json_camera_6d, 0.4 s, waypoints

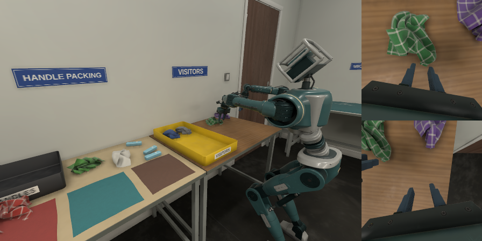R 567 -106 1536, -12 91 39, 60 -25 76, 40. L 376 -13 1505, -6 82 57, 95 -13 28, 32. Base. Camera 1287, -2 -95 -30
{"right": {"position": [0.567, -0.106, 1.536], "rotation": [-0.792, -0.328, 0.515, 0.599, -0.249, 0.761], "gripper": 0.040}, "left": {"position": [0.376, -0.013, 1.505], "rotation": [-0.300, -0.556, 0.775, 0.952, -0.127, 0.277], "gripper": 0.032}, "base": [0.000, 0.000, 0.000]}

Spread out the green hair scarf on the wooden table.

{"right": {"position": [0.567, -0.106, 1.536], "rotation": [-0.791, -0.327, 0.516, 0.599, -0.249, 0.761], "gripper": 0.040}, "left": {"position": [0.385, 0.012, 1.526], "rotation": [-0.215, -0.556, 0.803, 0.976, -0.097, 0.195], "gripper": 0.036}, "base": [0.000, 0.000, 0.000]}
